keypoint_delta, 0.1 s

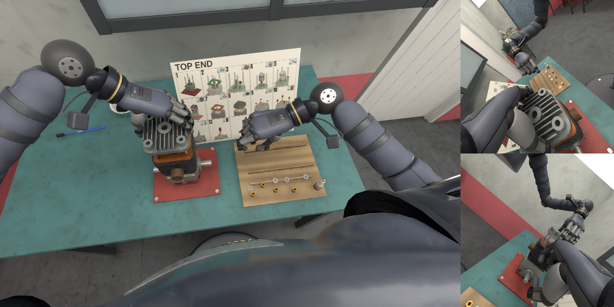R 52 518 273, -40 91 -11, -88 -42 -24, 16, tips 17 25 107, 17 69 108, 6 43 74, -10 40 66, -21 39 59. L -162 451 289, 0 100 -2, -99 0 -11, 96, tips 16 10 123, 21 -111 120, 4 -110 125, -12 -110 121, -28 -105 102. Base. Head -16 63. Camera 732, 0 89 45, 100 0 0

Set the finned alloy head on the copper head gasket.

R500500500t501500500i500500500m500500500l500500500 L500503501505500498495500499t496463500i500527506m501524501r501518504l500500500 B500500500 E500500
